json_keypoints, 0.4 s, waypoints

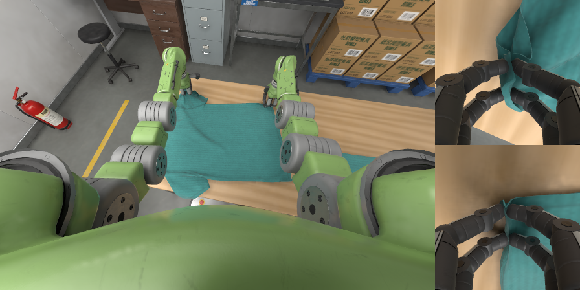R 674 -300 814, 0 1 -100, -100 -3 0, 0, tips 18 -9 144, 18 7 143, -18 8 143, -18 -6 143. L 736 176 856, 24 -2 -97, -97 -7 -24, 0, tips 18 9 145, 18 -6 143, -18 -8 144, -18 8 144. Base. Head 0 66. Camera 95 0 1512, 40 0 -91, 0 -100 0
{"right": {"points": [673.7, -301.1, 933.6, 683.5, -299.9, 813.5, 663.6, -300.5, 813.6], "thumb": [18.5, -8.8, 143.8], "index": [18.4, 6.8, 142.6], "middle": [-18.4, 7.7, 143.2], "ring": [-18.4, -6.0, 143.2]}, "left": {"points": [706.6, 178.6, 972.6, 726.2, 175.5, 853.8, 745.6, 176.8, 858.7], "thumb": [18.4, 9.4, 144.7], "index": [18.4, -6.3, 143.1], "middle": [-18.4, -7.8, 144.2], "ring": [-18.4, 7.6, 144.1]}, "base": [0.0, 0.0, 0.000], "head": [0.001, 1.152]}

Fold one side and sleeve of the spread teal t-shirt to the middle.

{"right": {"points": [673.7, -301.0, 932.9, 683.6, -299.9, 812.9, 663.6, -300.5, 812.9], "thumb": [18.5, 12.3, 131.8], "index": [18.4, -21.5, 125.2], "middle": [-18.4, -22.2, 124.7], "ring": [-18.4, 23.8, 124.0]}, "left": {"points": [727.4, 180.0, 953.7, 759.6, 173.1, 837.9, 778.0, 177.6, 844.4], "thumb": [18.5, -13.4, 131.6], "index": [18.4, 23.7, 124.0], "middle": [-18.4, 24.1, 123.7], "ring": [-18.4, -24.2, 123.8]}, "base": [-0.1, 0.1, 0.000], "head": [0.002, 1.150]}
